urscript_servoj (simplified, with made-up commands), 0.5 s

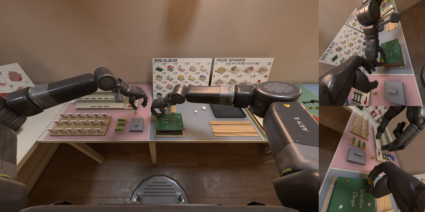R joints 87 26 -105 93 81 -37 5, 477 8 78, 0 -1 -100, 43 90 -1, 23, tips 15 28 125, 23 66 126, 6 66 125, -10 39 64, -22 39 58. L joints 86 48 -87 107 87 -53 -2, 465 108 172, -1 0 -100, -50 87 0, 28, tips 15 -25 125, 24 -68 125, 6 -68 126, -10 -40 66, -21 -39 59. Torso joints 313. Base. Head 0 47. Camera 86 1 602, 66 0 -75, 0 -100 0
right: servoj([1.5202, 0.4606, -1.8328, 1.6261, 1.4202, -0.6492, 0.0945])
right: rq_move(193)
right: set_thumb([0.015, 0.028, 0.125])
right: set_index([0.023, 0.066, 0.126])
right: set_middle([0.006, 0.066, 0.125])
right: set_ring([-0.010, 0.039, 0.064])
right: set_little([-0.022, 0.039, 0.058])
left: servoj([1.4950, 0.8381, -1.5138, 1.8617, 1.5269, -0.9302, -0.0339])
left: rq_move(182)
left: set_thumb([0.015, -0.025, 0.125])
left: set_index([0.024, -0.068, 0.125])
left: set_middle([0.006, -0.068, 0.126])
left: set_ring([-0.010, -0.040, 0.066])
left: set_little([-0.021, -0.039, 0.059])
set_torso([0.313])
set_base([0.000, 0.000, 0.0000])
set_head([0.0016, 0.8199])

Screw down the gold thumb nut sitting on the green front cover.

right: servoj([1.3259, 0.3340, -1.4964, 1.2505, 1.8928, -1.1373, -1.1015])
right: set_middle([0.006, 0.067, 0.125])
right: set_ring([-0.010, 0.039, 0.066])
right: set_little([-0.021, 0.039, 0.059])
left: set_ring([-0.010, -0.041, 0.066])
set_base([0.000, 0.000, -0.0002])
